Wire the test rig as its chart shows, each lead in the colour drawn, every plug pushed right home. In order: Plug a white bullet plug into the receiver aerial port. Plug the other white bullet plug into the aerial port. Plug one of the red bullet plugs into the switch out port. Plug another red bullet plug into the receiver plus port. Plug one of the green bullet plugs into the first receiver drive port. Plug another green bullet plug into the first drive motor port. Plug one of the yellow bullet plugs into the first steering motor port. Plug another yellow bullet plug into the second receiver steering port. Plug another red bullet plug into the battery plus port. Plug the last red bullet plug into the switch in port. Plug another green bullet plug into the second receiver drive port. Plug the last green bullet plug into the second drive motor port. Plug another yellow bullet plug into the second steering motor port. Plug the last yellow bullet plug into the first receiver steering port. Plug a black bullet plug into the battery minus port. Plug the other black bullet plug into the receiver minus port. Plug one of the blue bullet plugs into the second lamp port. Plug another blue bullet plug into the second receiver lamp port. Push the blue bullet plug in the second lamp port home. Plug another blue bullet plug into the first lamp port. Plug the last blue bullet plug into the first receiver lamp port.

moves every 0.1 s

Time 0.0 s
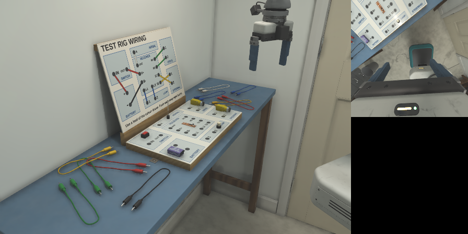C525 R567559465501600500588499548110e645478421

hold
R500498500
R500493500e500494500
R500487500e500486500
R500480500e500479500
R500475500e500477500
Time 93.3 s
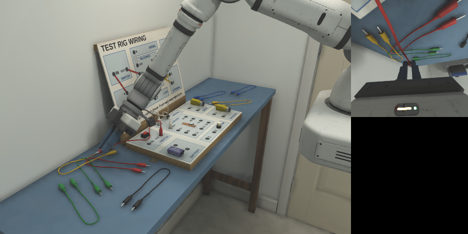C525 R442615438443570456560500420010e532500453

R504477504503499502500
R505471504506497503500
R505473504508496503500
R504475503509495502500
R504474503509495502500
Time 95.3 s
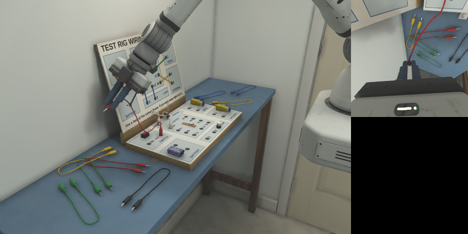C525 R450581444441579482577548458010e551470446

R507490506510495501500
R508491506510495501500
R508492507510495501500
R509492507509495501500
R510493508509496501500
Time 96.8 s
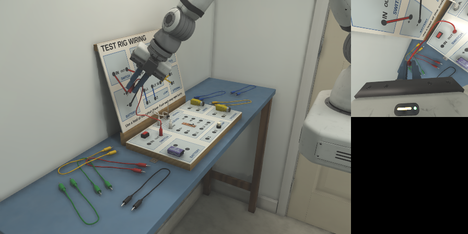C525 R464573456440580507580560506010e563459444

hold
hold
hold
R504503503501499499500
R508506506502499498500
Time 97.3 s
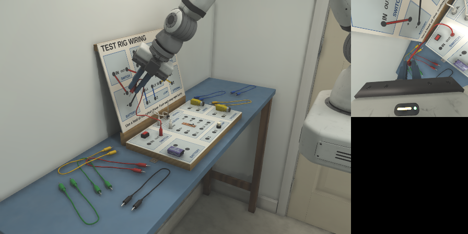C525 R466574457441580508581559509010e563459444

R510509509502499498500
R513511511505496499500
R518514515509491500500
R520516517513487501500e500501508
R521516517514485501500
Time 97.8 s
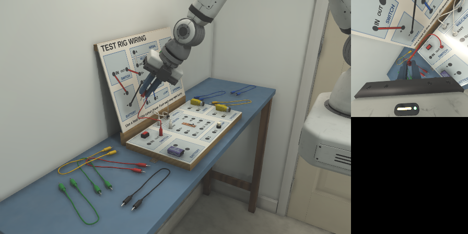C525 R473579464441580512580555525010e564460446

R519515516516484501500
R520521515516485499500
R517513515516487499500
R517512515517488498500
R516512515517488498500
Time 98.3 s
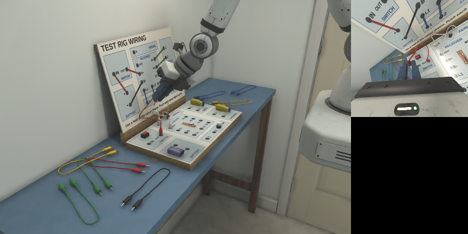C525 R482587471439577519570541558010e562460450

R516513514517488497500
R516513513517489497500
R516512513517490496500
R516513513517490495500
R515513514516489495500
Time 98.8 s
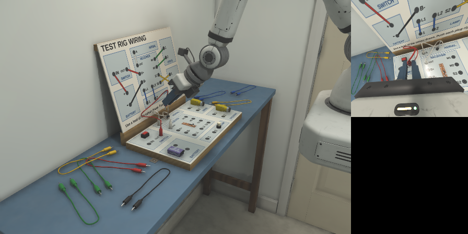C525 R490594477439574529558517579010e559463452

R519519516515491494500
R523526520512494493500
R523534519508497494500
R517536514
R509532508
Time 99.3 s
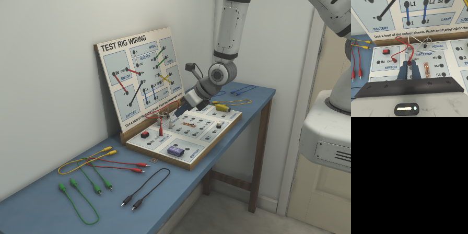C525 R500608485443574535552500585010e551472459

R504525503
R501515501
hold
hold
hold
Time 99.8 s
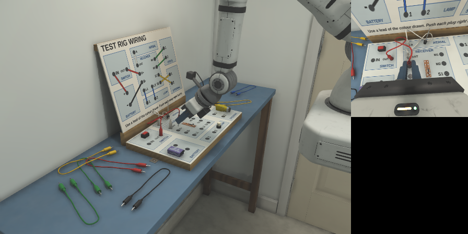C525 R500614486443574535553500585010e547478461

hold
R500503498
R500505498
R500507498
R500507499
R501506500
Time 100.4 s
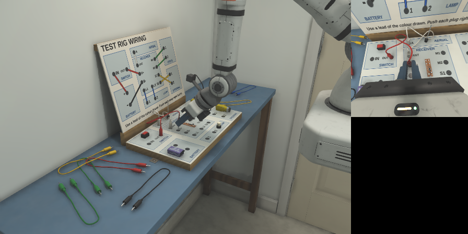C525 R500616485443574535553500585010e545480461

R500505500
R500504500
R500504500
hold
hold
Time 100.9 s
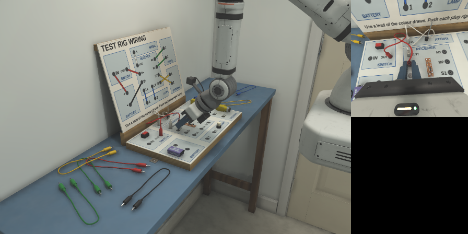C525 R500618485443574535553500585010e544482461

hold
R500505499
R500509500
R500512500
R501512500
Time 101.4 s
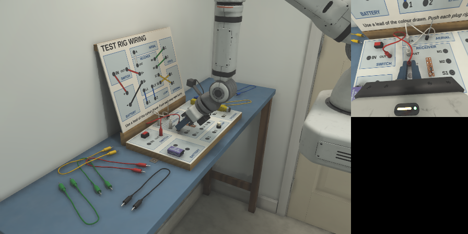C525 R500620485442573536553500585010e542484462

R500512500
R501509499
R501503499
R501500499
R501499499
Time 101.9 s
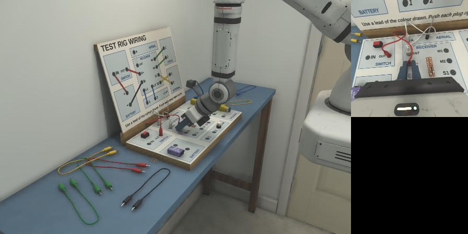C525 R500621485443574535553500585010e542485462

hold
hold
R501499499500499500515
R501499499500499500511
R501499499500500500500
hold
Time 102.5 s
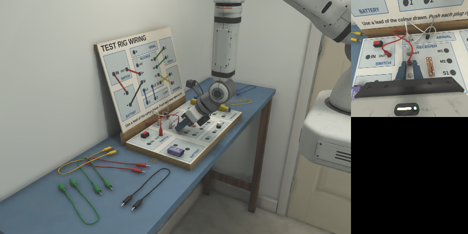C525 R500621485443574535552500585021e542484462

hold
hold
R504495498
R510488495
R518476490
R524464485
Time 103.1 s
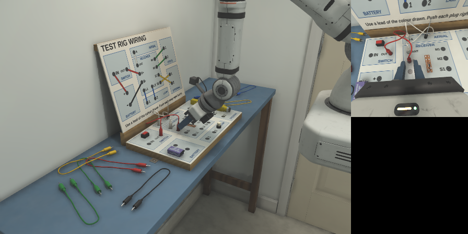C525 R504616483443574535552500585021e545480460

R523454484501498501500
R516448486502495502500
R505454489503492501500
R495468489503491500500
R488481488503490499500
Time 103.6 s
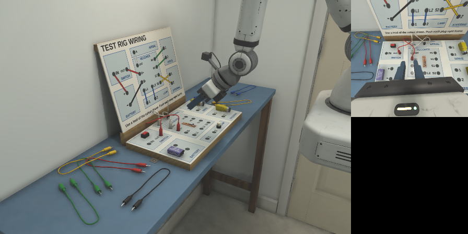C525 R510594476439572532544498590021e562461453

R485486487503489499500
R484487485503487497500
R482489482504484496500
R479492481506482494500
R479496481506481494500
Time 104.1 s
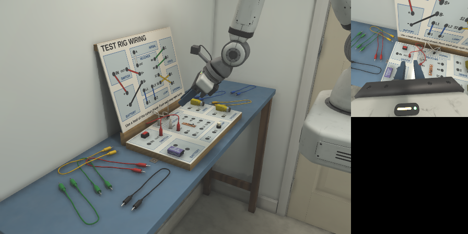C525 R501589469437574522521489597021e566457449

R480497481506481493500
R481498482507481493500
R480498482507481494500
R481499481507481494500
R481499482508482494500
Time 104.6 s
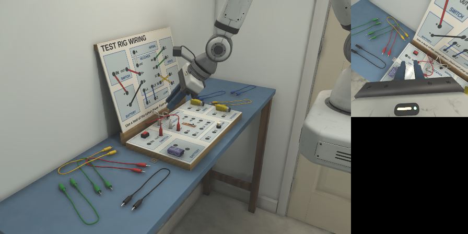C525 R491588460440579511487477596021e565457447

R482499482508482494500
R481500482508482495500
R482500483508482495500
R482500483509482495500
R482499483509482495500
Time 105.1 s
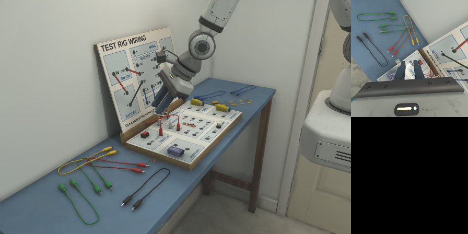C525 R481588451446584505455467583021e562459443

R482500483509482495500
R482500482509482495500
R482500482510483495500
R482499483510483495500
R483500484510483495500
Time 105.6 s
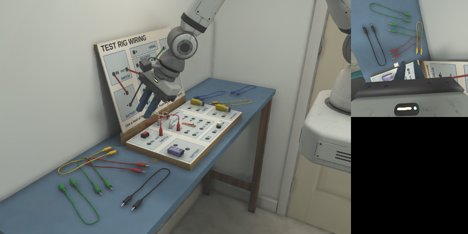C525 R472588443453588503430460559021e558463439

R483500483510483495500
R482500483511483496500
R482500483511483496500
R482500484511483496500
R482500483511483496500
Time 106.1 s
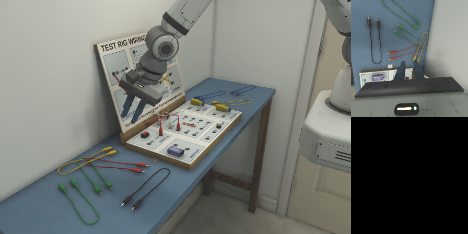C525 R463588435459591507413459528021e552468434

R482500483512483496500
R482500483512484496500
R482500483512484496500
R482501483512484495500
R482503483513484495500
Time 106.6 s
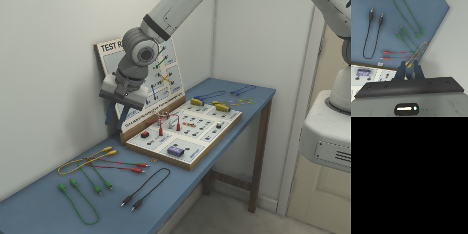C525 R454588427463592515407464494021e546475427

R482505483513485496500
R482507484513485496500
R482508484514485495500
R482511484514485495500
R482514483514486495500
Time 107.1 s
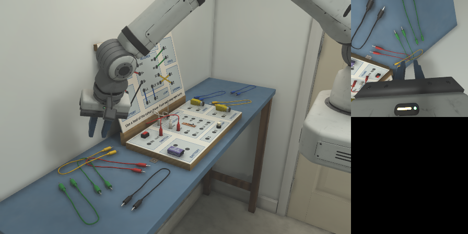C525 R445592419466590527410478462021e539486419

R484516485513488495500
R487518488511490496500
R489519490509492497500
R490519491508493497500
R490522490508493497500
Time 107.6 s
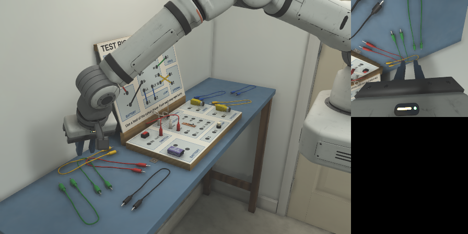C525 R438601413468587538417493445021e533501412

R488528489507494497500
R489529489505495498500
R491524492503497500500
R495514496
R498506498
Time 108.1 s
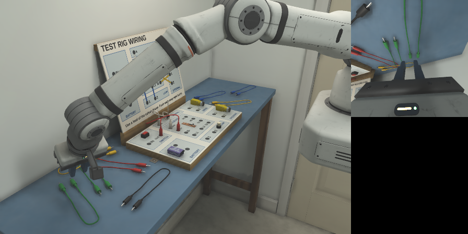C525 R433613408468585542421500439021e530517407

hold
hold
hold
R497502504502500502500
R494506508505500504500
R491510512509499507500
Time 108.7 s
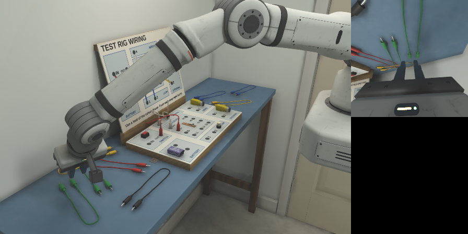C525 R432614410465582545421500439021e529519407

R490512513512499509500
R490512513514499511500
R490514512514500511500
R490516511511500509500
R491519510507500507500
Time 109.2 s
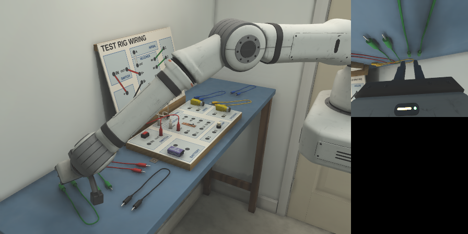C525 R427621416453565560422501438021e528531405

R494518508
R497515505
R499510501
R500508500
R500504499
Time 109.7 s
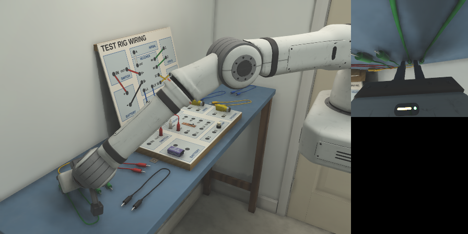C525 R425627418451562562422500438022e528540406

R500502500
hold
hold
R500502500500499500478
hold
hold
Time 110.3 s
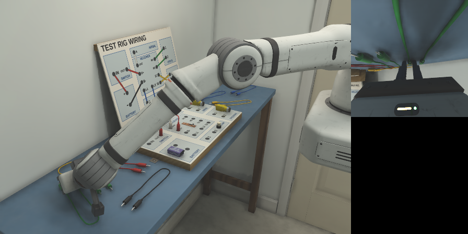C525 R425627418450561562422500437011e528540406

hold
hold
hold
R499500500
R499496500
R500489500
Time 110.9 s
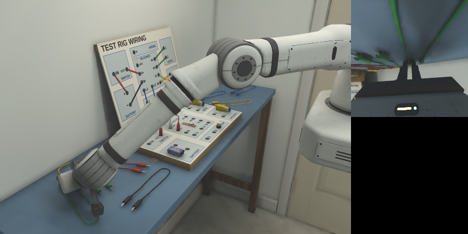C525 R425627418450561561422500437010e528539406

R501479500
R501473500
R500472500
R500478500
R500488500
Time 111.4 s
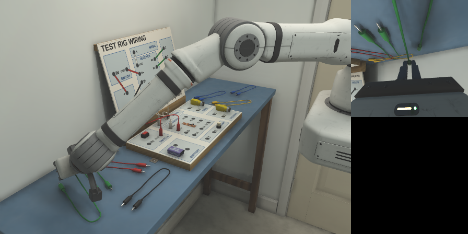C525 R425616418450561561422500437010e528529406

hold
hold
hold
R503489499
R506476497
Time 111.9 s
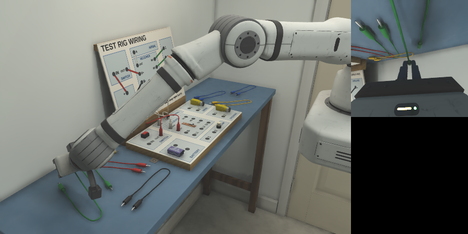C525 R425614418450561561422500437010e528527406

R509459495499499500500
R512449495498498501500
R515444498496498503500
R519444501494498504500
R522446504493498505500
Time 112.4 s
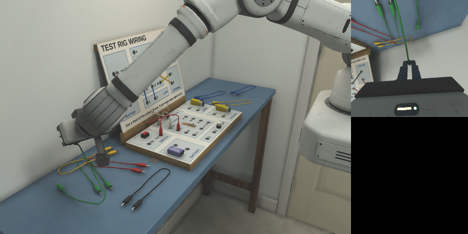C525 R432590416446562557424494435010e535500407

R523447507491498506500
R525450510489499507500
R527451512486499507500
R530454515485499507500
R532456518483500508500
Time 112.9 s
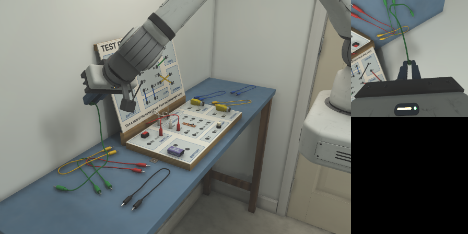C525 R445565421436565542429471436010e553470416

R534460521483501507500
R535463524482502507500
R536466526482503506500
R538468528482504505500
R538469529482504505500
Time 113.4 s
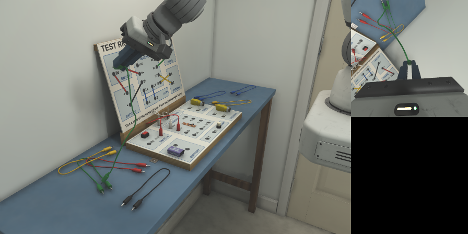C525 R463547433429566524432445452010e576450429

R539471530482505505500
R540475532482506504500
R540478534482507504500
R540480535482508503500
R541482536482509502500
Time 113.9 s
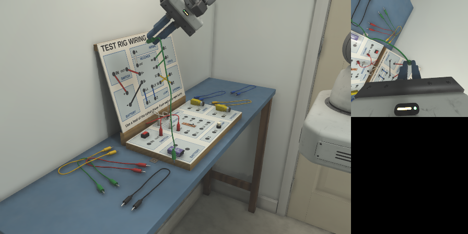C525 R483534448425566511434428479010e602441438

R541484536482511502500
R541486537483511502500
R540488538483512501500
R540490538483512501500
R539492537484513500500
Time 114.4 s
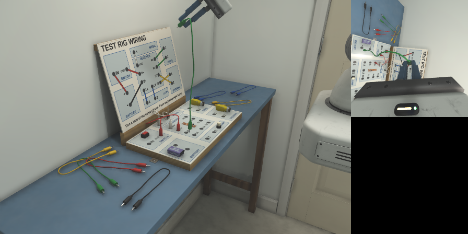C525 R504527466424565505436425515010e622438437

R538493537485514500500
R537494537485514499500
R536495537485514499500
R535496536485514499500
R534497536486515498500
